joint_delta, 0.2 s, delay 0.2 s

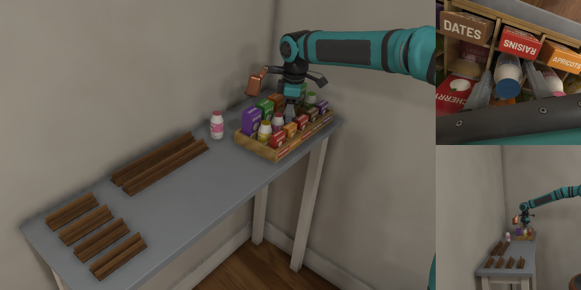R joints 0 4 103 0 73 -48, 692 0 67, 0 0 -100, -74 67 0, 50. Camera -95 701 685, 71 -40 -58, -49 -87 0

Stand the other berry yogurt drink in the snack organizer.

R500497487500515499500
